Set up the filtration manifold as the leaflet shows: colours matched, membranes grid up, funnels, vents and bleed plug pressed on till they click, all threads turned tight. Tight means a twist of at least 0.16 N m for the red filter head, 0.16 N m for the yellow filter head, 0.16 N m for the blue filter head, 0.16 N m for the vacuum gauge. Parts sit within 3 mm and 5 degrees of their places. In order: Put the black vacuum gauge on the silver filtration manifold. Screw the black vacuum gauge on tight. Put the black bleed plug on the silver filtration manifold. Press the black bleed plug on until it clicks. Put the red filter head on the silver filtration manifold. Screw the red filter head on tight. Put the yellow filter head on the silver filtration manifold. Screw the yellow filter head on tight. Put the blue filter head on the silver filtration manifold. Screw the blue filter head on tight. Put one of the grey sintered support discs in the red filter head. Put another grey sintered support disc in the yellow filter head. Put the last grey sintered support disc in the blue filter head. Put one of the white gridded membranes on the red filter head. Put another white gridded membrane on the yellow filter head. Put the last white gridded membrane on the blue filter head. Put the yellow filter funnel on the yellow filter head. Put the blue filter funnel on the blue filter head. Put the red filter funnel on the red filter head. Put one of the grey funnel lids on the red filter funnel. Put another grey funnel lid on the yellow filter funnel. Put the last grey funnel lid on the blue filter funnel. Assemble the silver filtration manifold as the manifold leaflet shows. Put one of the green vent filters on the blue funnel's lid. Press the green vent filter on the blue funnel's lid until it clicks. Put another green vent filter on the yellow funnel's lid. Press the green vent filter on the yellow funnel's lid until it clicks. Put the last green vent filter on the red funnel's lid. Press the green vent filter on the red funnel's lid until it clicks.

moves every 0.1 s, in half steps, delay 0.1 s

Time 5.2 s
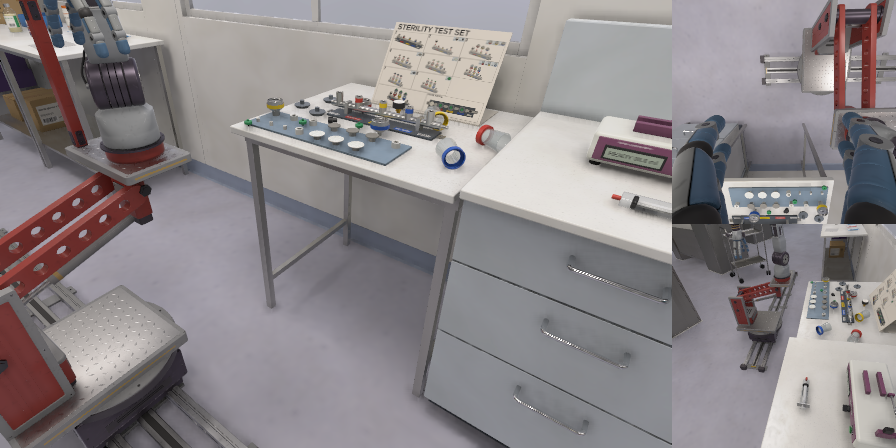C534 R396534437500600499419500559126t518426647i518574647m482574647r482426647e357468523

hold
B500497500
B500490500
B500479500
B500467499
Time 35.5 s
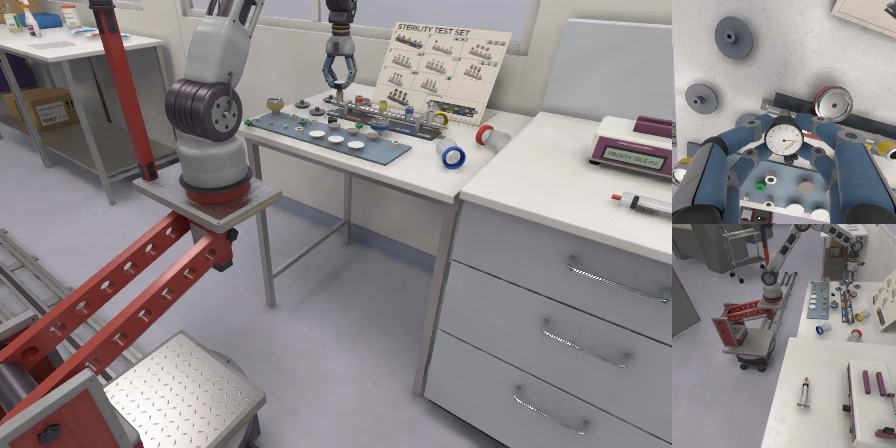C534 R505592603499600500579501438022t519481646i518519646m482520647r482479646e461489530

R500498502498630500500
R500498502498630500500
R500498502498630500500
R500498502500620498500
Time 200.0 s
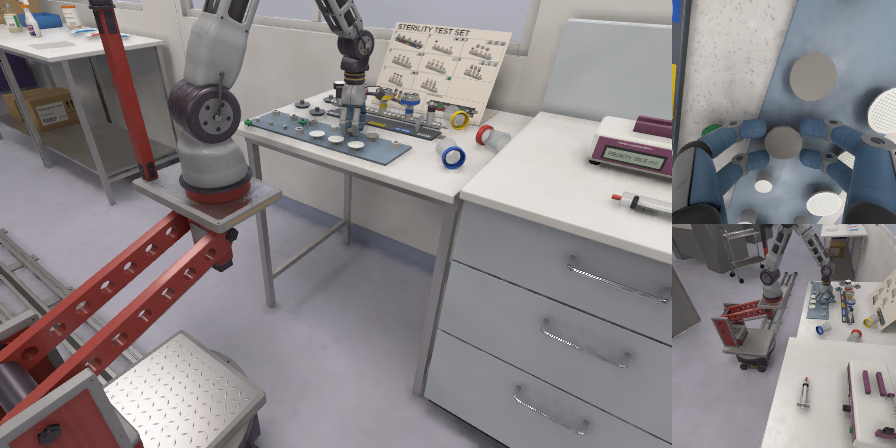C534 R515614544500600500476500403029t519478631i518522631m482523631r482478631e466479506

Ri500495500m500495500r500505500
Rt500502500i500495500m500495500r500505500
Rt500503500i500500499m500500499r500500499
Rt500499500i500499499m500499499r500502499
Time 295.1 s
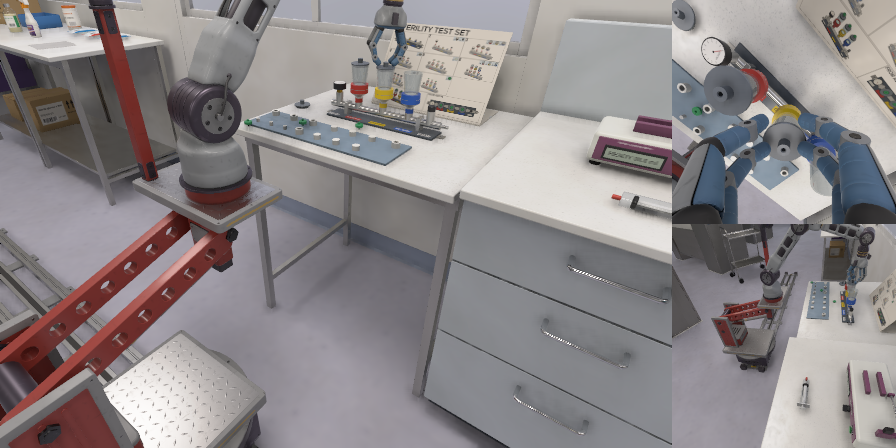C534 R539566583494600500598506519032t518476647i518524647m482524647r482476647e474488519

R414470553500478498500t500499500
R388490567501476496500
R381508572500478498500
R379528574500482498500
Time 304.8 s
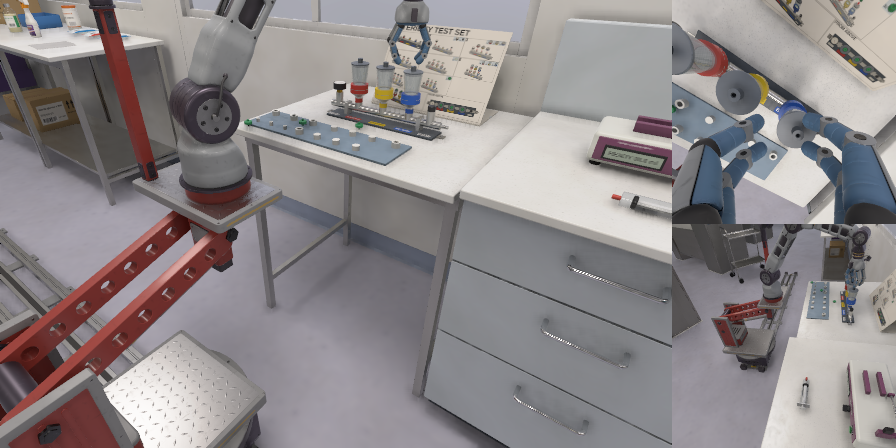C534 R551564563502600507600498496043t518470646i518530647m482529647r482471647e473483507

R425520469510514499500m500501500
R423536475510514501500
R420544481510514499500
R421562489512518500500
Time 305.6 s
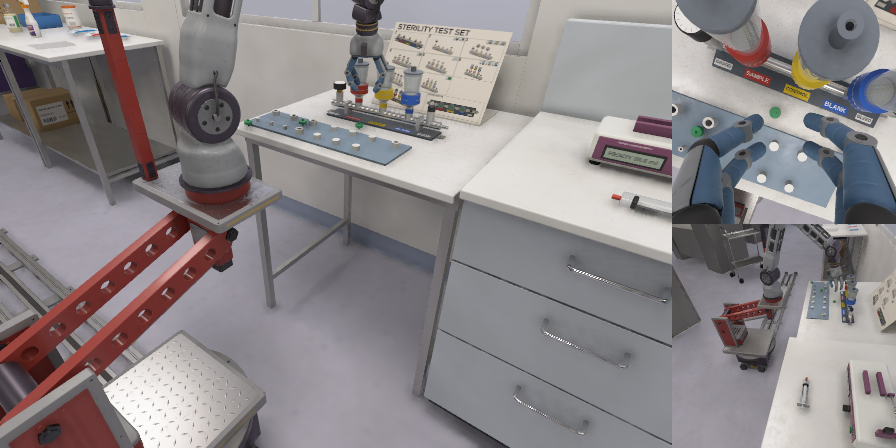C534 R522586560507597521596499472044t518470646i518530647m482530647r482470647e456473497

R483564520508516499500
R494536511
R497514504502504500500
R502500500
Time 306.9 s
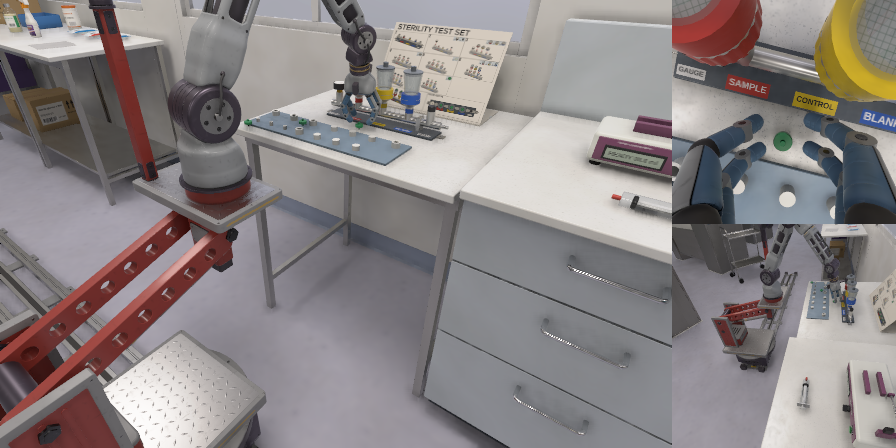C534 R522610566509597524593500465044t518470646i518530647m482530647r482470647e467481509

hold
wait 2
Rm500496501r500504501
hold
Rm500496501r500505501
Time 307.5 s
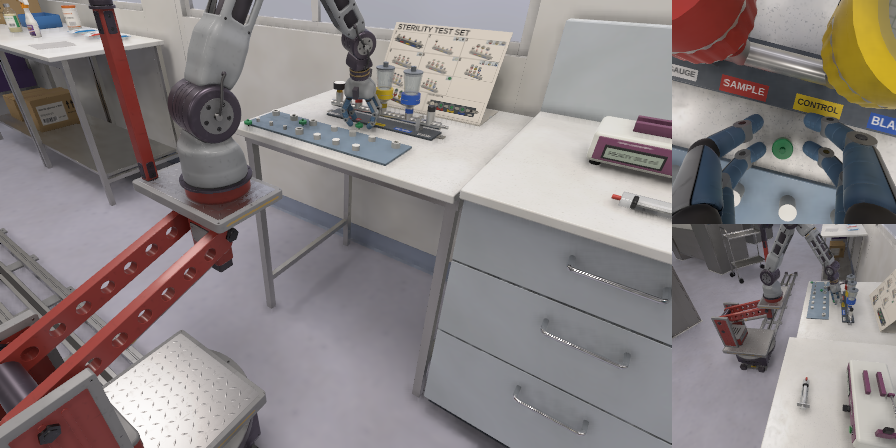C534 R522611566509597524594500465044t518470646i518530647m482529647r482471647e468481510

Rm500494500r500506500
Rm500494500r500506500
Rm500494500r500507500
Rm500494499r500507499
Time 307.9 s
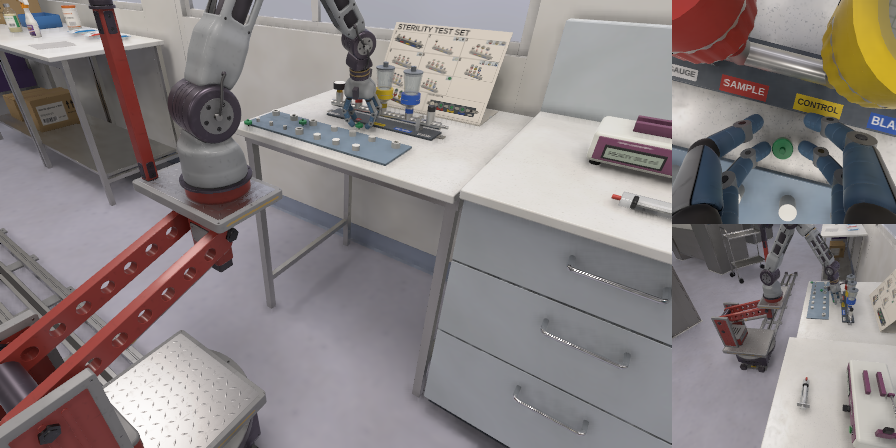C534 R522611566509597524594500465044t518470646i518530647m482522648r482478648e468481510

Rm500493499r500507499
Rm500493499r500507499
Rr500508498
Rr500509497
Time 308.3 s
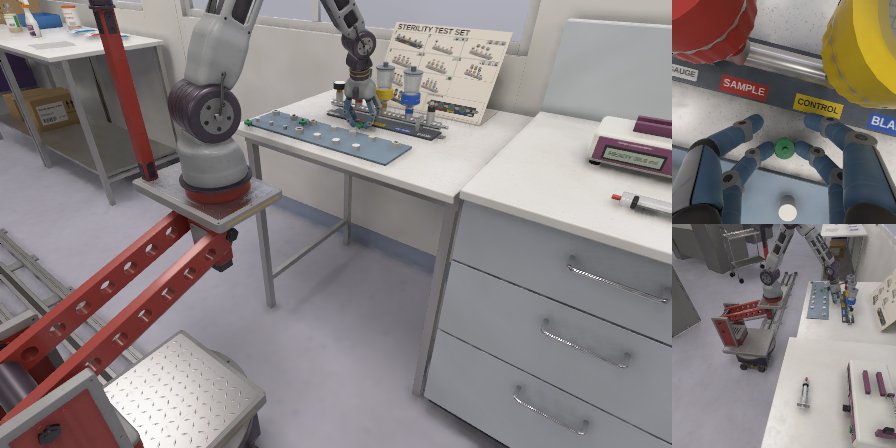C534 R522611566509597524594500465044t518470646i518530647m482519648r482481648e468481510

Rr500509497
Rr500509497
R500486498r500509497
R503460496500504500500
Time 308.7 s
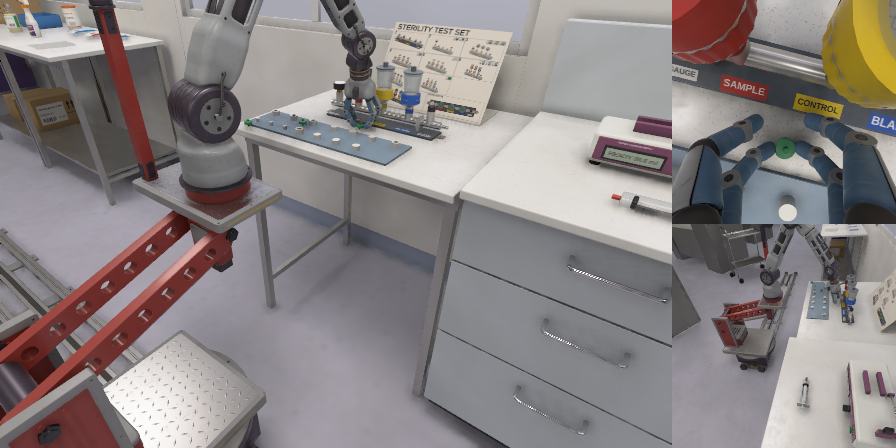C534 R522611566509597524594500465044t518470646i518530647m482520648r482482647e468481509

R507426491500506500500
R514402484500508500500
R525384477500510500500
R536374477498512500500
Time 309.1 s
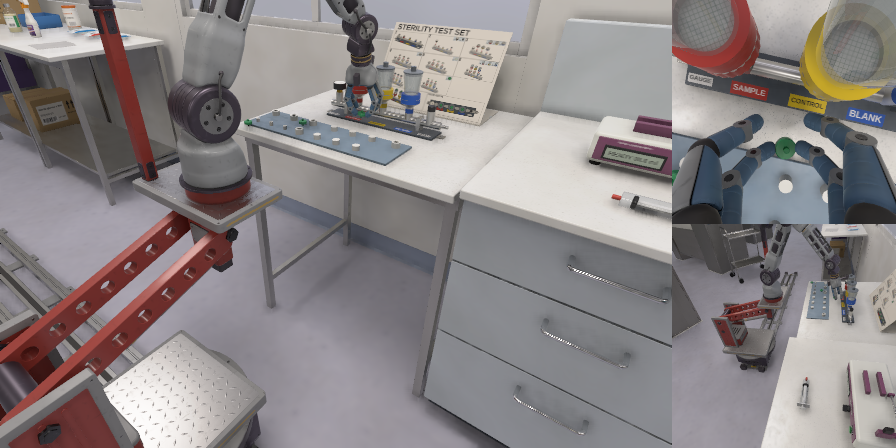C534 R524596564510597524592500460044t518470646i518530647m482520648r482483647e460475501

R549372481498514500500
R561376484496514497500
R576388492496516497500
R589400502495518495500
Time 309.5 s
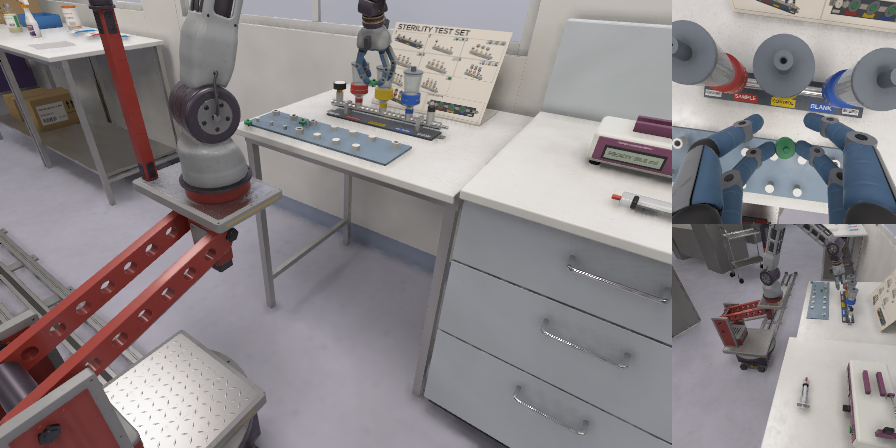C534 R537568560514597521587498451044t518470646i518530647m482520648r482483647e456473496

R599428514495522495500
R604454525495524493500
R593492527495526491500
R569522526493524491500
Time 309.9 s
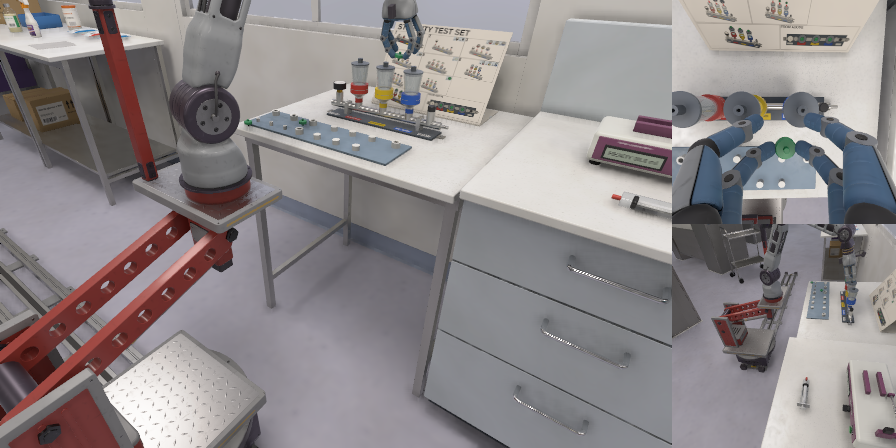C534 R555557563519597516579494439044t518470646i518530647m482520648r482483647e467478502

R540530518495518493500
R517520510
R504504503
hold
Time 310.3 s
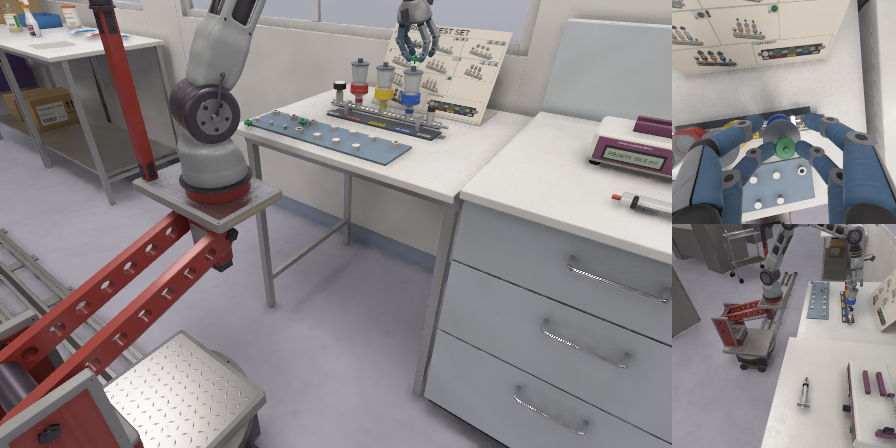C534 R562561566524596511572490432044t518470646i518530647m482520648r482483647e471481506

hold
R496500497509498491500
R497500495519498482500
R495496493523498479500
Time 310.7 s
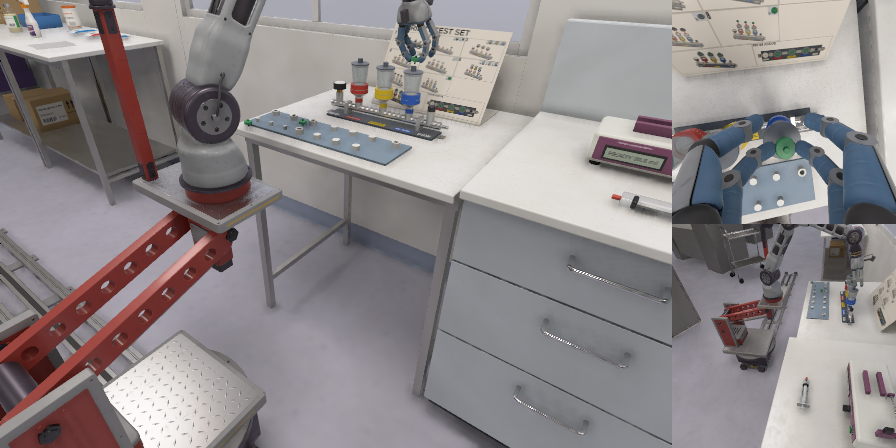C534 R562562566528595515573490432044t518470646i518530647m482520648r482483647e468479503

R497500495521500481500
R497498495512500486500
hold
hold
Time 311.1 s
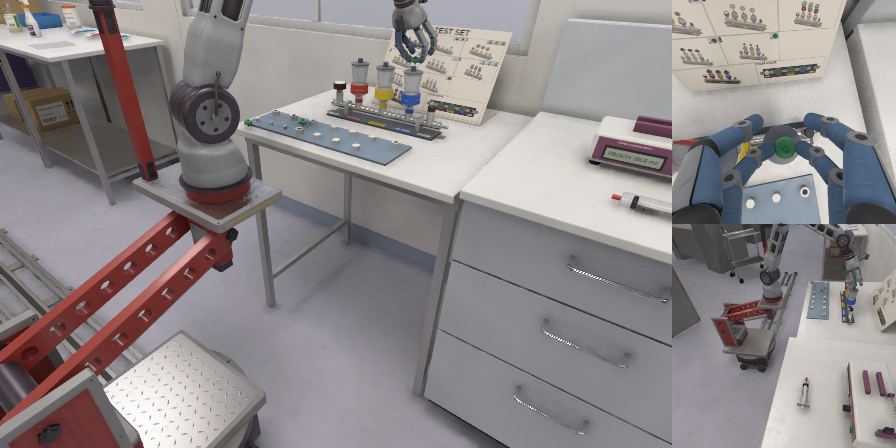C534 R562561565538589526572489431044t518470646i518530647m482520648r482483647e463476499

hold
R500500500508500497500
R500502500515500494500
R500502498517500492500
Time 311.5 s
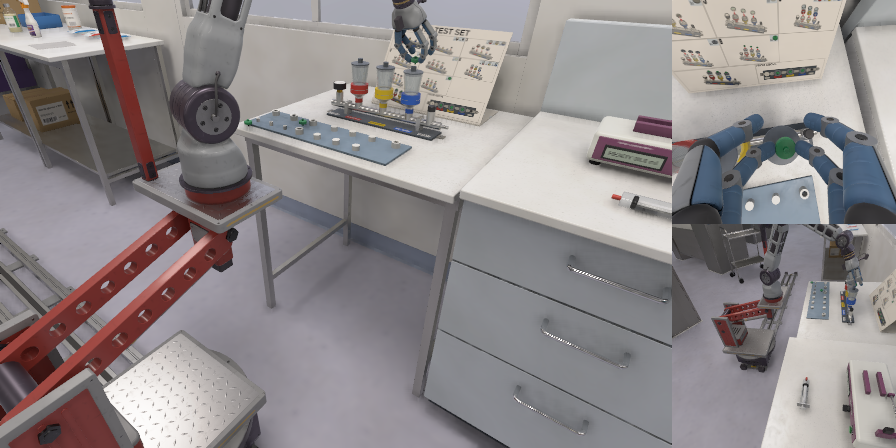C534 R562561565540587529571490431044t518470646i518530647m482520648r482483647e462475498

R500504498517500492500
R500506498
R500512498
R500518500
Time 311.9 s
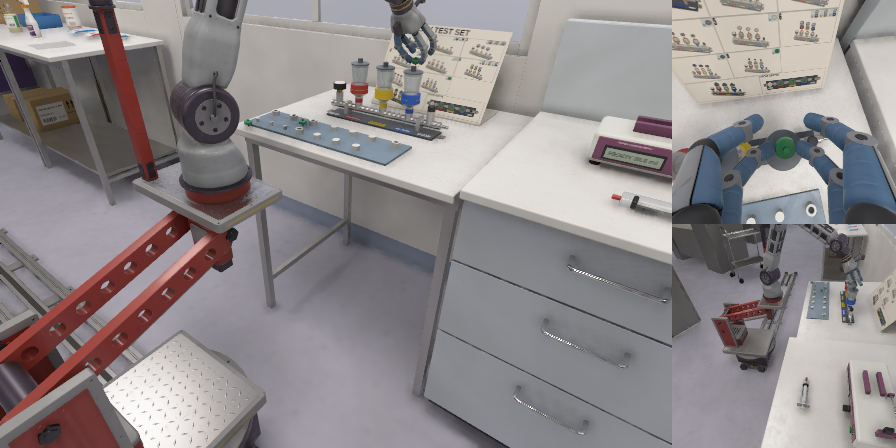C534 R562562565543582536571494430044t518470646i518530647m482520648r482483647e461475496

R500518500
hold
R500506500
Rr500495502
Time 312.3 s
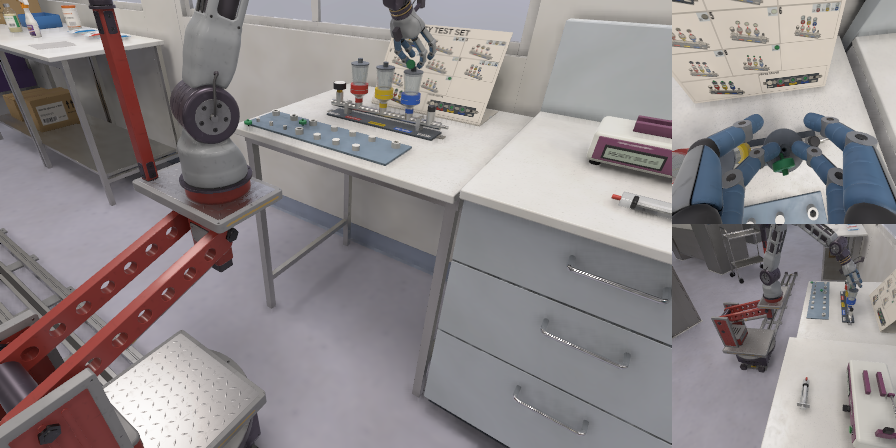C534 R562564565543583536571494430044t518470646i518530647m482515647r482489645e461475497

Rr500493503
Rr500491503
Rr500495501
Rr500501499
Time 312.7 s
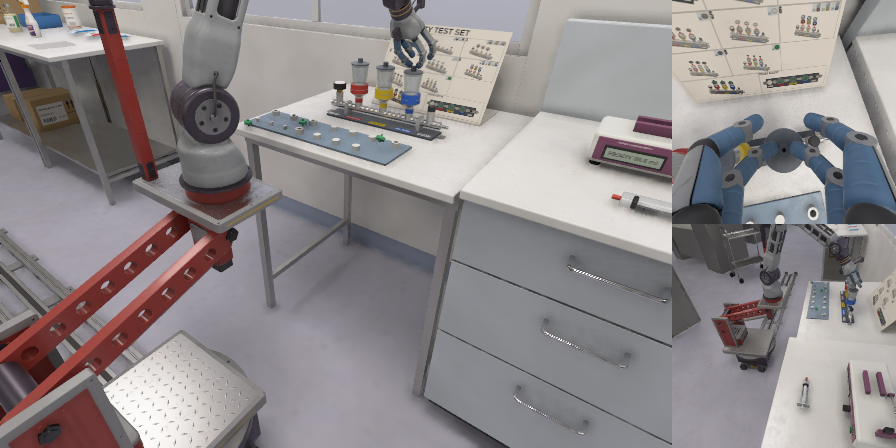C534 R562564565543583536571494430044t518470646i518530647m482514647r482482648e461475496

Rr500504499
Rr500504499
hold
hold
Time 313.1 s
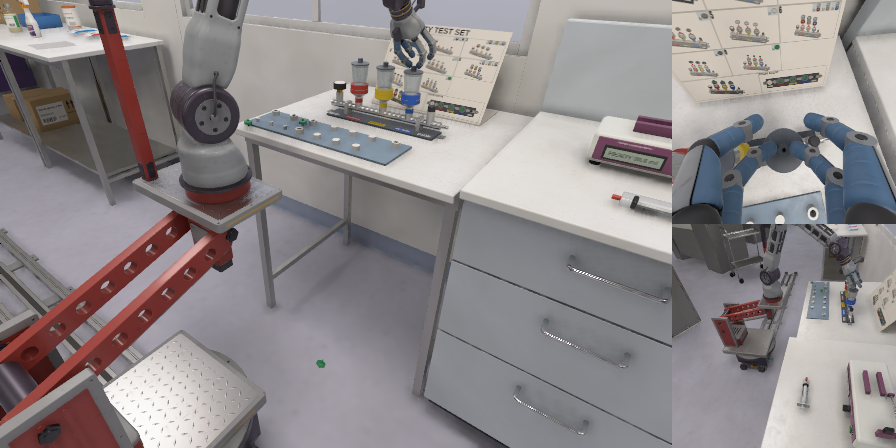C534 R562564565543583536571494430044t518470646i518530647m482514647r482484647e461475497

hold
Rt500503500i500497500m500513500r500489500
Rt500499500i500500499m500516500r500485500
Rt500497500i500503500m500518500r500483500
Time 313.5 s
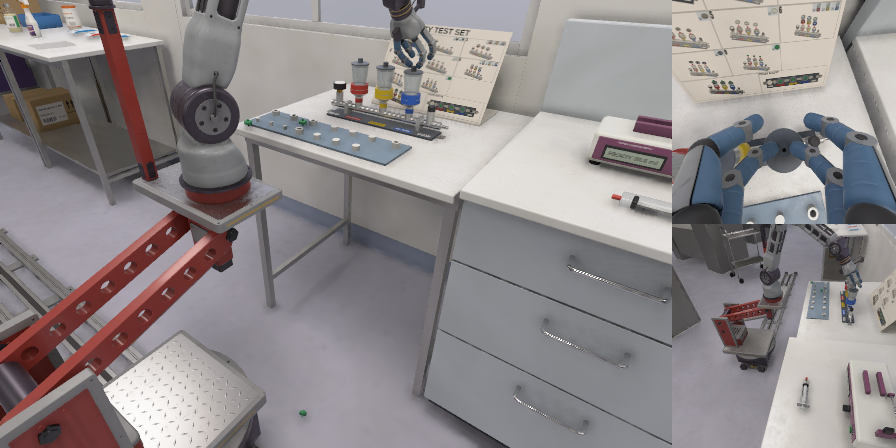C534 R562564565543583536571494430042t518471646i518529647m482519647r482481647e461475497

Rm500511500
Rt500497500
hold
hold
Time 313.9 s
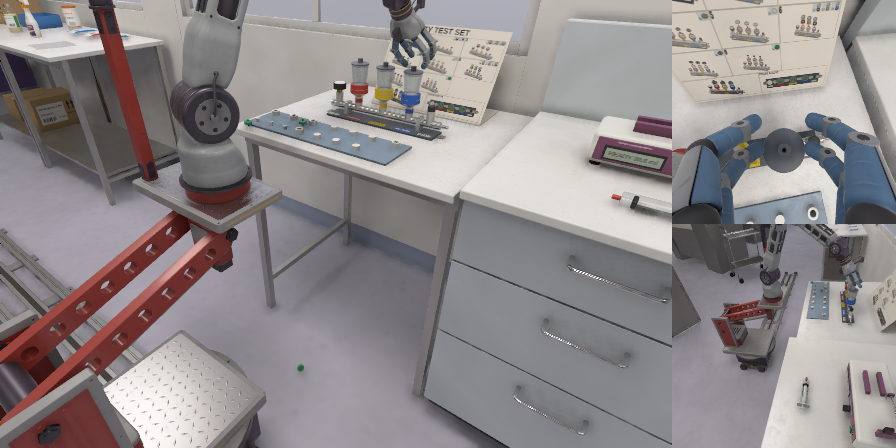C534 R562564565543583536571494430049t518468646i518532647m482532647r482467647e461475497

hold
hold
hold
hold
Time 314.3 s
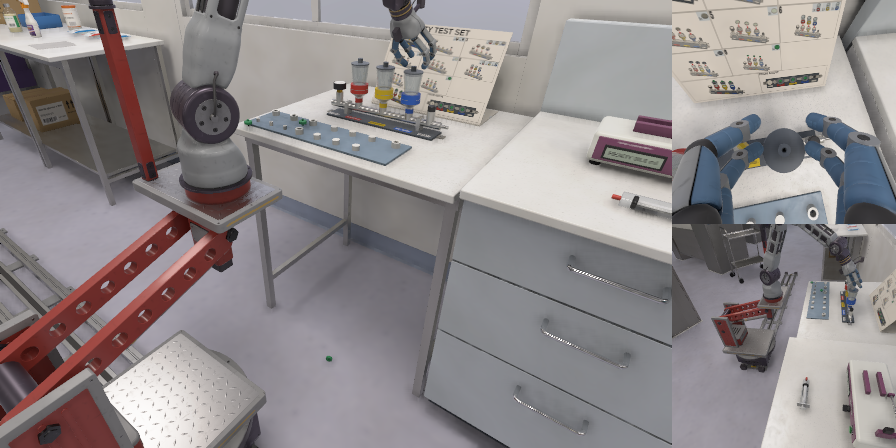C534 R562564565543583536571494430049t518467646i518532647m482533647r482467647e461475497

hold
hold
hold
hold
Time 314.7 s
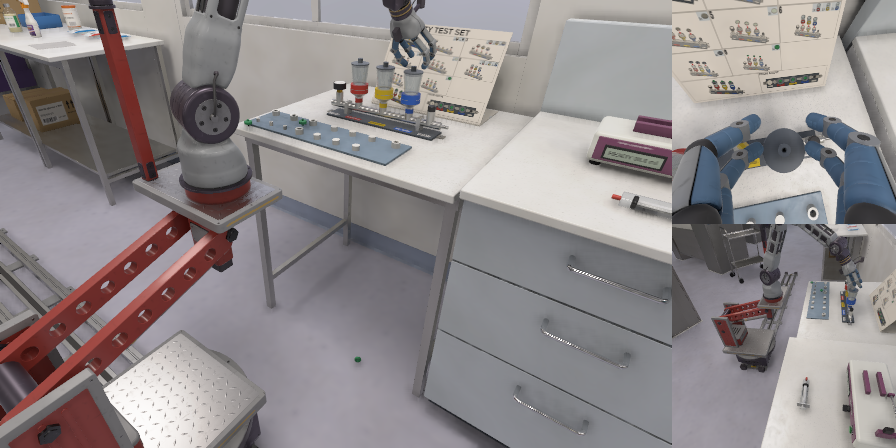C534 R562564565543583536571494430049t518467646i518532647m482533647r482467647e461475497

hold
hold
hold
hold
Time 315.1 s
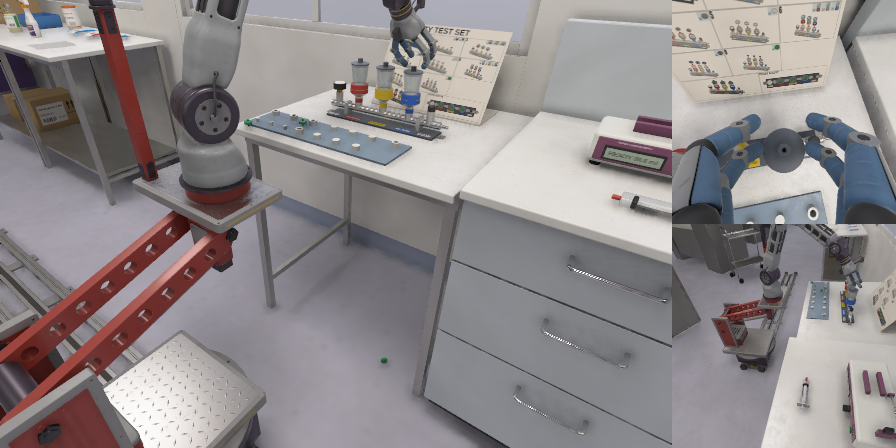C534 R562564565543583536571494430049t518467646i518532647m482533647r482467647e461475497

hold
hold
hold
hold
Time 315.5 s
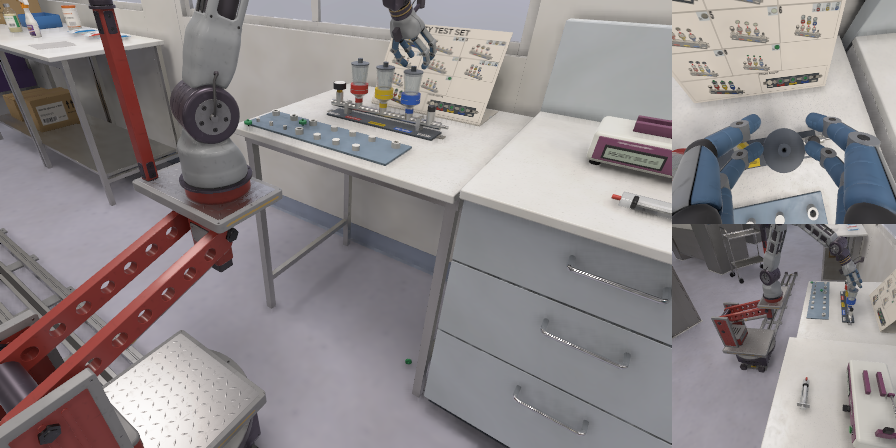C534 R562564565543583536571494430049t518467646i518532647m482533647r482467647e461475497

hold
hold
hold
hold
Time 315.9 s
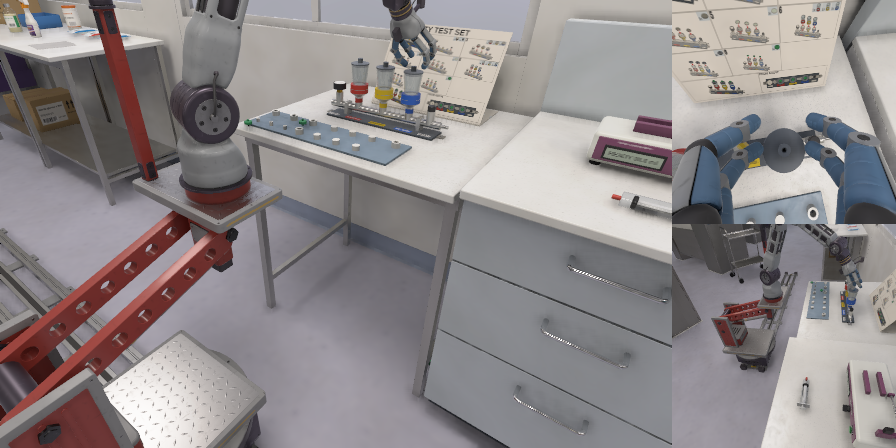C534 R562564565543583536571494430049t518467646i518532647m482533647r482467647e461475497

hold
hold
hold
hold
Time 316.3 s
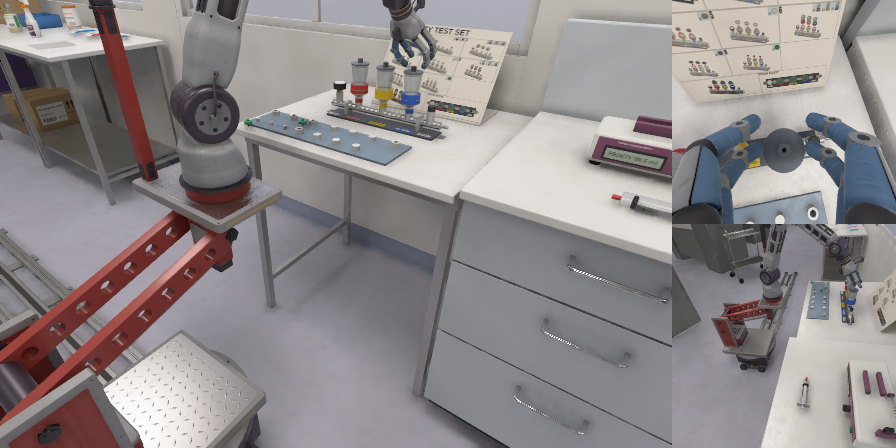C534 R562564565543583536571494430049t518467646i518532647m482533647r482467647e461475497

hold
hold
hold
hold
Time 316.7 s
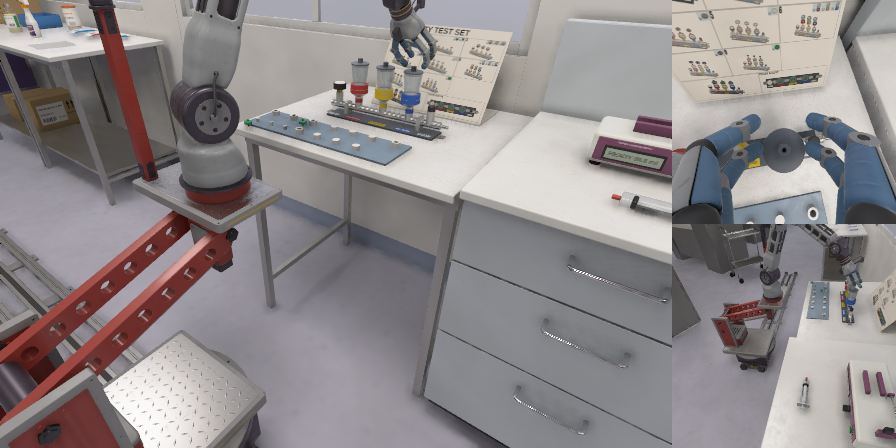C534 R562564565543583536571494430049t518467646i518532647m482533647r482467647e461475497

hold
hold
R484484496490478499500t500501500i500499500m500499500r500502500
R465470491477454495500i500498500m500498500
R433472489467432493500t500505499i500492498m500492498r500509498
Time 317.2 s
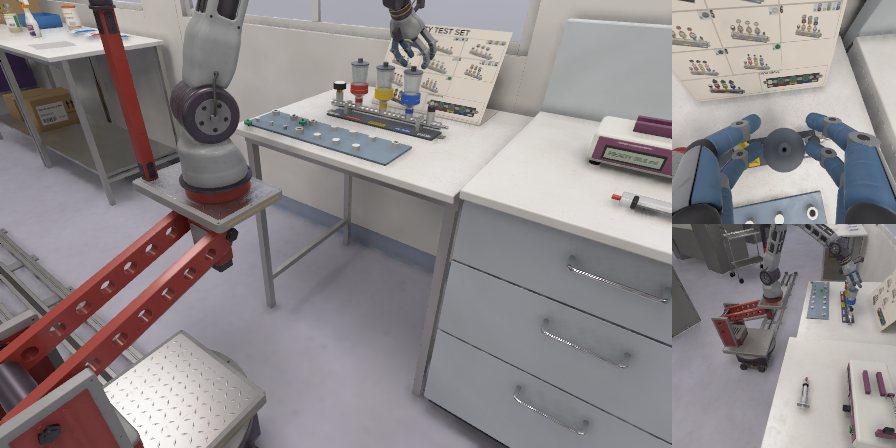C534 R560563565540584536577490437049t518467646i518532647m482533647r482467647e459474495

R408492493463420493500t500501500i500499500m500499500r500502500
R389508499464418495500t500503500i500496499m500496499r500505499
R381522502466420495500t500500501i500502501m500502501r500498501
R376534503470424496500
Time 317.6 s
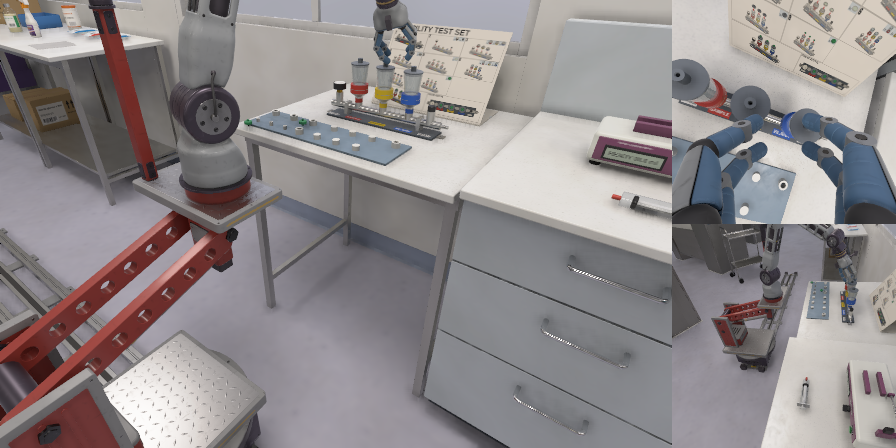C534 R541562564527591532596476489042t518470646i518528646m482529646r482472646e451471492

R375540501472428496500
R378544503476432497500
R380546504476434499500
R382550504478434499500
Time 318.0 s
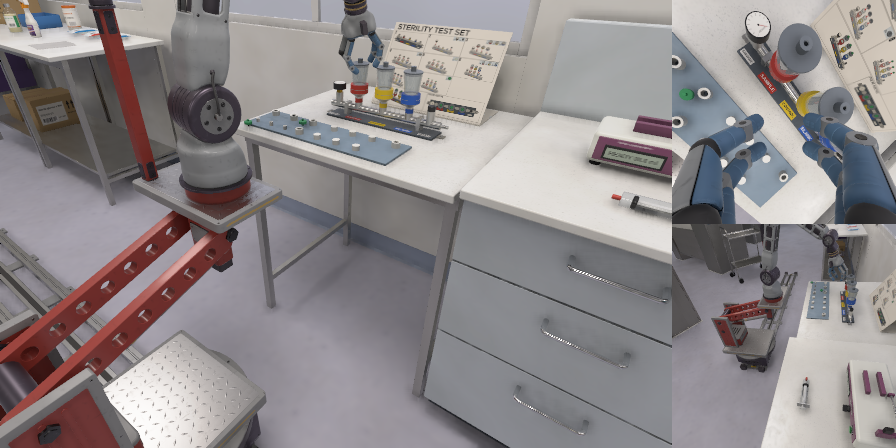C534 R516570564516595525588475540043t518470647i518529647m482530647r482471647e443469490

R382556504478434499500
R384558504480432499500
R388560505480428501500
R396558506479428503500
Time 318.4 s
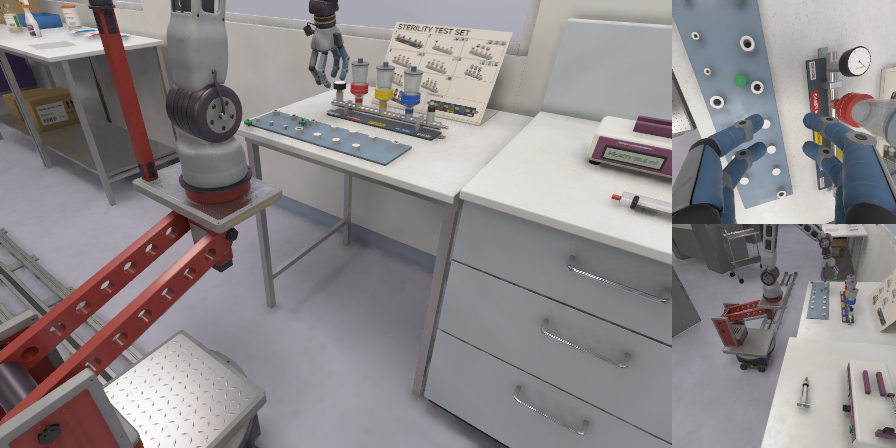C534 R492581564508598516559483579043t518470647i518529647m482530647r482471647e439469491

R406554505479428503500
R425546504481424503500
R443536504483426506500
R469522502487452504500
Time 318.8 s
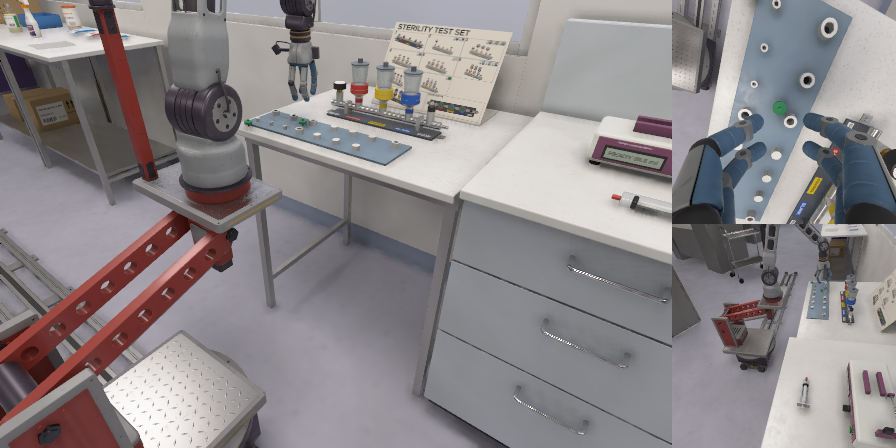C534 R475591565502600504512496599043t518470647i518529647m482530647r482471647e439470498

hold
R500500500
hold
R500500502500500500500
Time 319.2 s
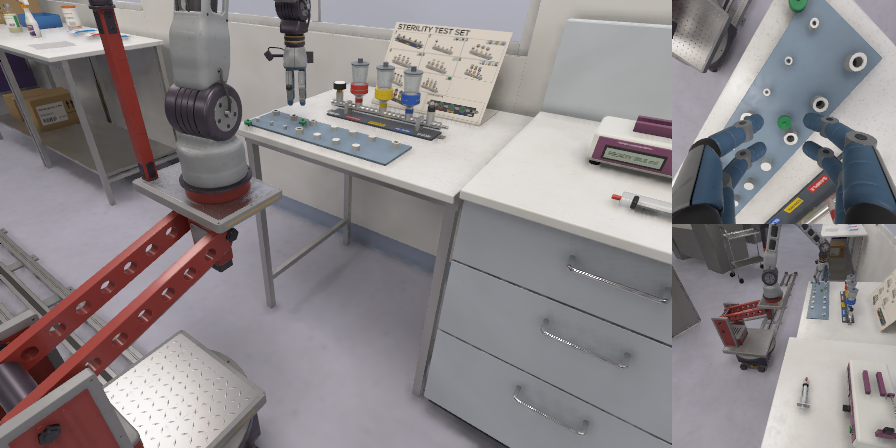C534 R472593565500600500497500600043t518470647i518529647m482530647r482471647e440471500

R498514502
R496540501
R496562501
R498570500
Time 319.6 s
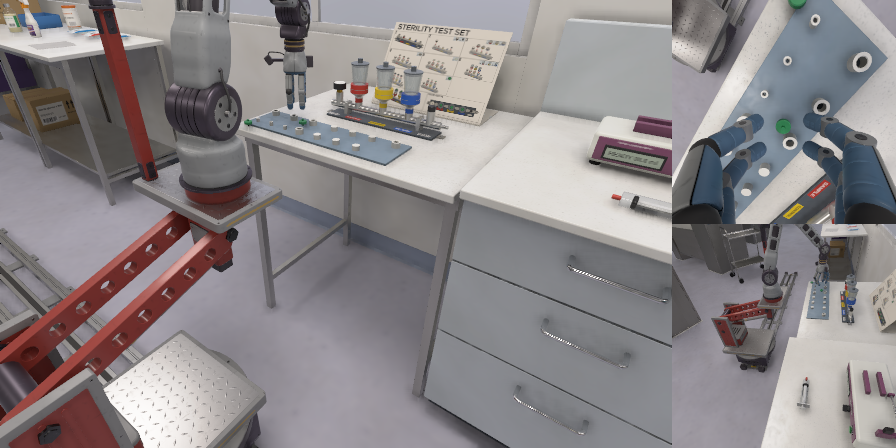C534 R471602565500600499497501600043t518470647i518529647m482530647r482471647e442472504

R500562500502500500500
R500548500
R500530500
hold
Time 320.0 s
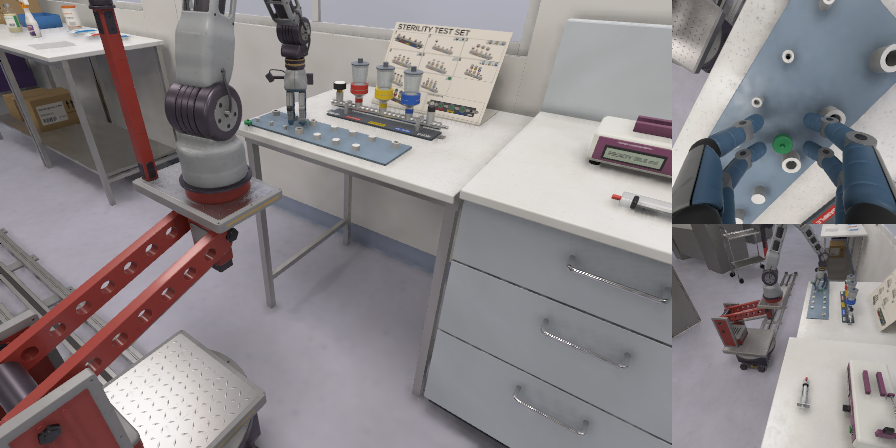C534 R471610565500600500497500600043t518470647i518529647m482530647r482471647e445475511

hold
hold
R500500498
R501500496
R501500496
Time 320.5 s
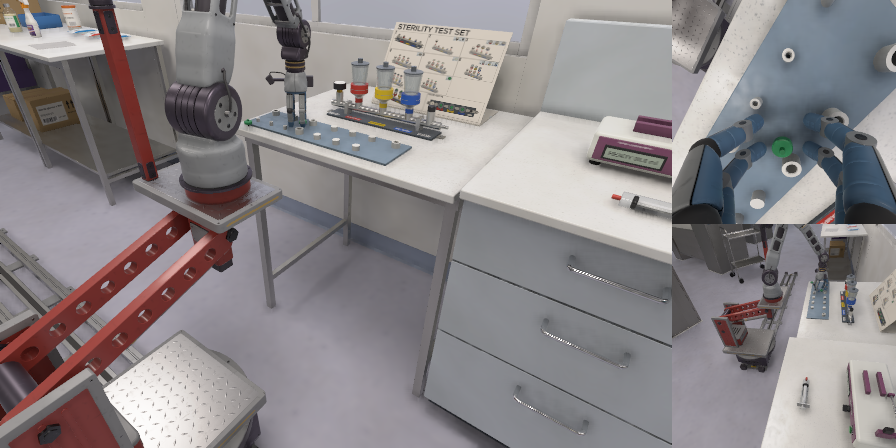C534 R471610565500600500497500600043t518470647i518529647m482530647r482471647e445475511

hold
hold
Rm500494500r500506500
Rm500496501r500505501
Rm500496501r500505501
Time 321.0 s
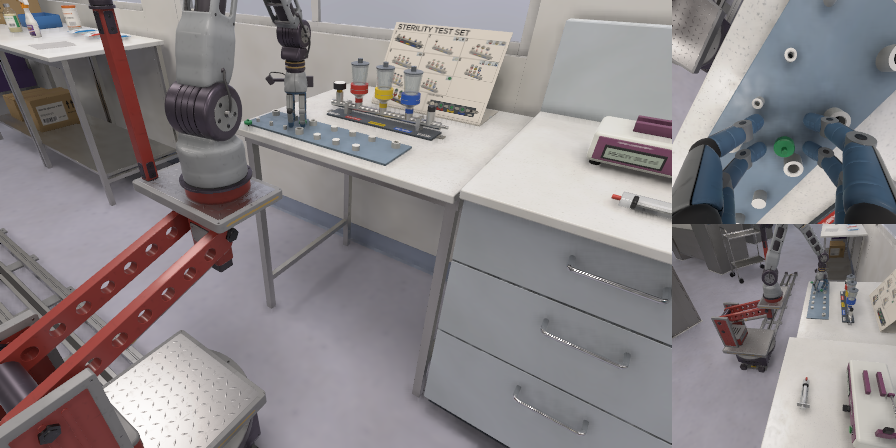C534 R471610565500600500497500600043t518470647i518529647m482528647r482473647e445475511

Rm500495501r500505501
Rm500494500r500506500
Rm500493500r500507499
Rm500493499r500507499
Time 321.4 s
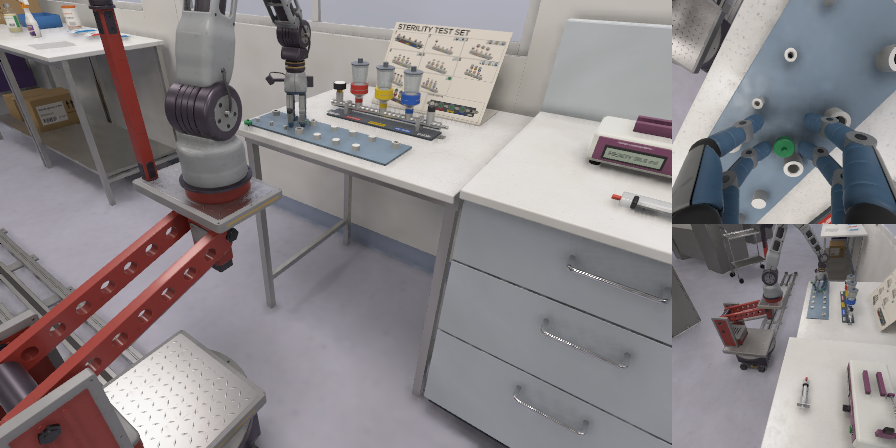C534 R471610565500600500497500600043t518470647i518529647m482522648r482479648e445475511

Rm500494499r500506499
Rm500492498r500507498
Rr500508498
Rr500509497
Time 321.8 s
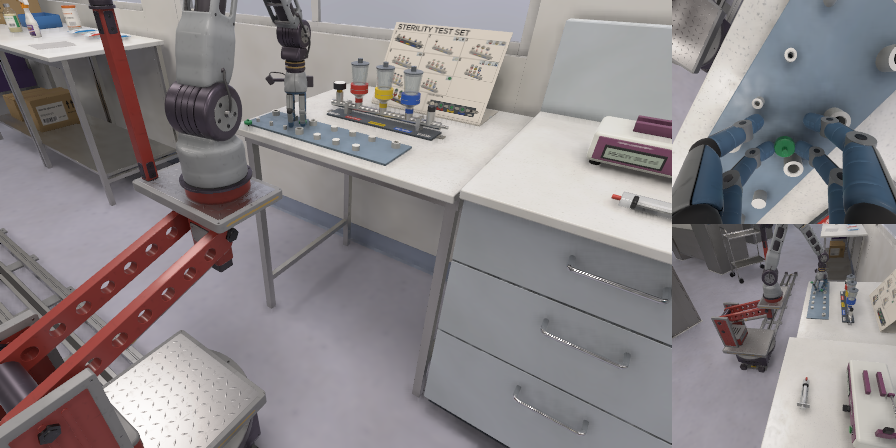C534 R471610565500600500497500600043t518470647i518529647m482519648r482481648e445475511

hold
Rr500509497
R506486499
R516464500
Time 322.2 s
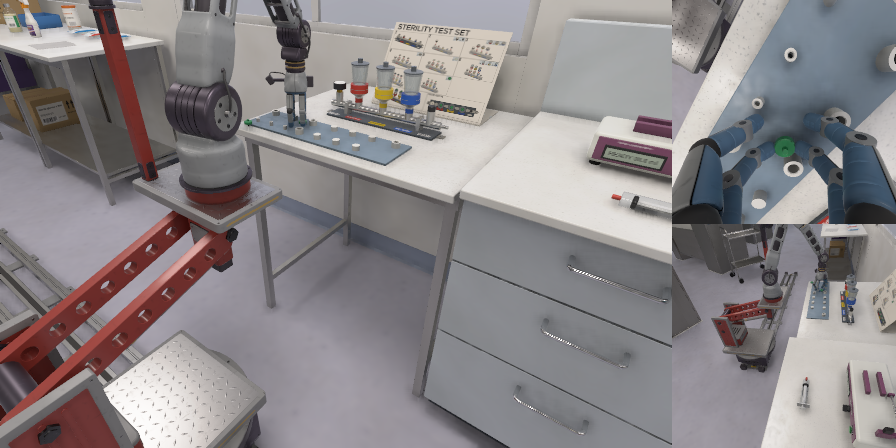C534 R471610564500600500497500600043t518470647i518529647m482519648r482482647e445474510

R536438499498500502500
R557422500
R577410499
R591406499500500502500
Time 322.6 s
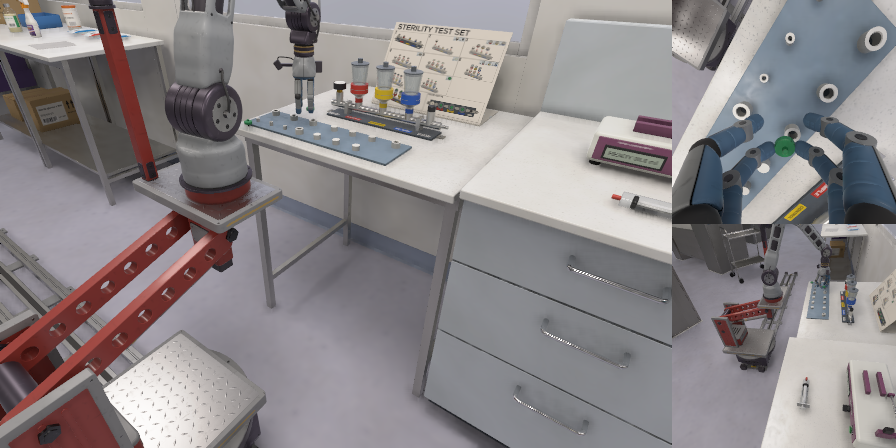C534 R484593564499600499497501600043t518470647i518529647m482519648r482482647e445472503

R601406498499502504500
R605412498
R609418499498500502500
R613422500
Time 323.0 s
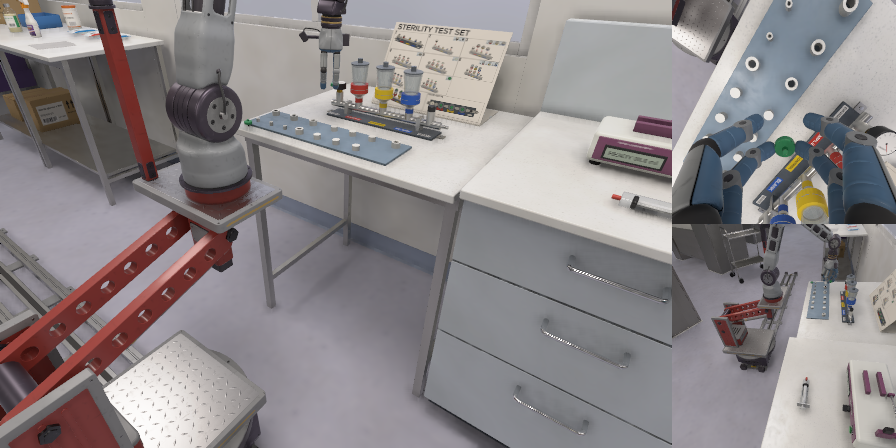C534 R503577564497600499498501600043t518470647i518529647m482519648r482482647e449473501

R619428498500500502500
R621434499500500502500
R621446499500500502500
R621454501500500502500
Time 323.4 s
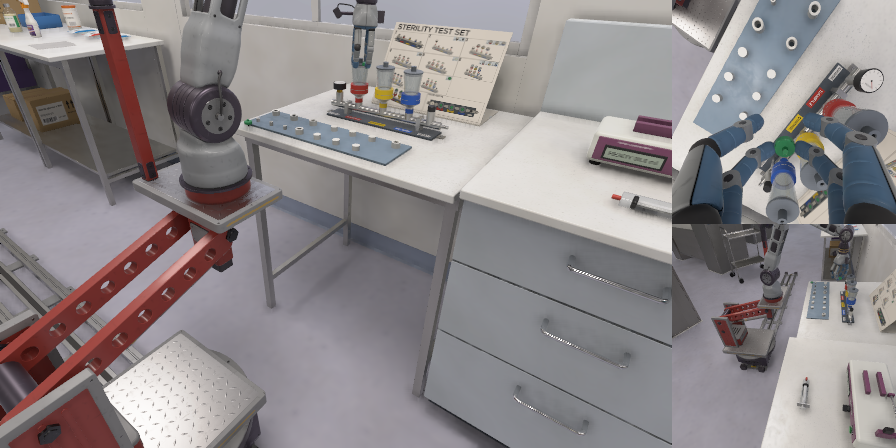C534 R530562564495600499498501600043t518470647i518529647m482519648r482482647e461477505

R619468498
R615480500502498502500
R599498500502498502500
R577520501
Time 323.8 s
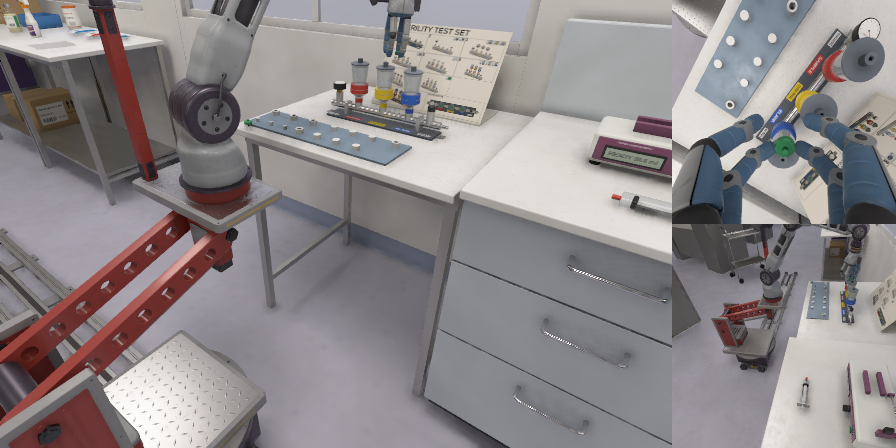C534 R549559563493600499497501600043t518470647i518529647m482519648r482482647e477486510

R546526500500500502500
R520518501
hold
R498500500500500498500
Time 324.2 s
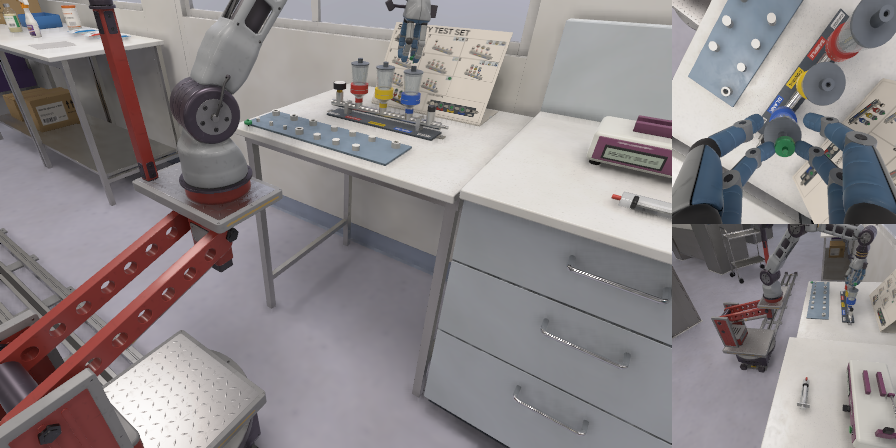C534 R555562564492600499497501600043t518470647i518529647m482519648r482482647e482490512

R500500500
R500500500502500498500
R503500496507500495500
R503500490512500489500
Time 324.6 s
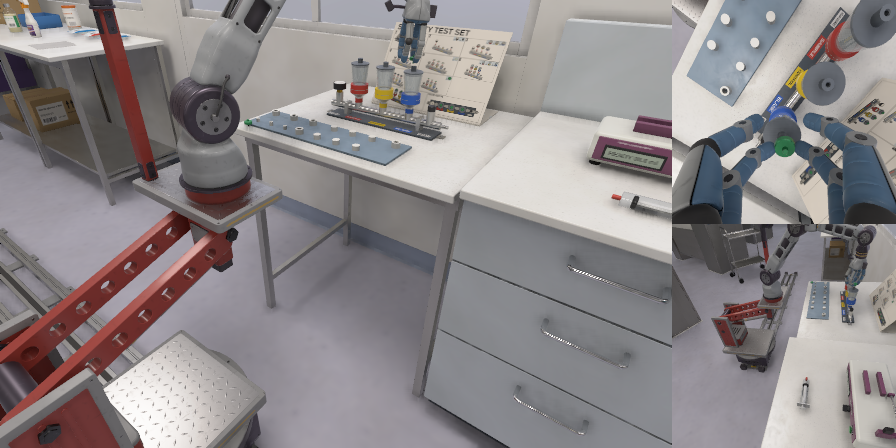C534 R556562563494600502497498600043t518470647i518529647m482519648r482482647e481489511

R501504492509500491500
R500512498
R500516500
R500514500
